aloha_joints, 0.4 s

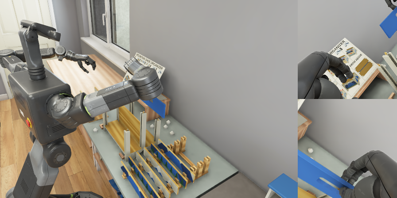R joints 122 41 -113 111 73 -74 84, 497 -172 1163, 3 -1 -100, 98 -20 3, 4, tips 15 40 124, 23 58 125, 6 58 125, -10 40 59, -20 37 55. L joints 61 97 -57 118 131 -32 -39, 412 318 1183, 37 -33 -87, -65 57 -50, 36, tips 15 -21 124, 24 -72 126, 6 -72 125, -10 -40 66, -21 -39 60. Torso joints 384. Base. Camera -252 -913 1719, 62 61 -49, 72 -70 4
[1.073, 1.695, -0.996, 2.066, 2.280, -0.552, -0.680, 0.37, 0.015, -0.021, 0.124, 0.024, -0.072, 0.126, 0.006, -0.072, 0.125, -0.010, -0.040, 0.066, -0.021, -0.039, 0.060, 2.126, 0.716, -1.970, 1.939, 1.266, -1.294, 1.466, 0.04, 0.015, 0.040, 0.124, 0.023, 0.058, 0.125, 0.006, 0.058, 0.125, -0.010, 0.040, 0.059, -0.020, 0.037, 0.055, 0.384, 0.000, 0.000, 0.000]

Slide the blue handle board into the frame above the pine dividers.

[1.074, 1.695, -0.994, 2.066, 2.281, -0.554, -0.679, 0.38, 0.015, -0.021, 0.124, 0.024, -0.072, 0.126, 0.006, -0.072, 0.125, -0.010, -0.040, 0.066, -0.021, -0.039, 0.060, 2.178, 0.481, -1.881, 1.937, 1.374, -1.404, 1.645, 0.00, 0.017, 0.062, 0.115, 0.021, 0.047, 0.121, 0.005, 0.047, 0.119, -0.010, 0.040, 0.059, -0.019, 0.037, 0.055, 0.383, 0.000, 0.000, 0.000]
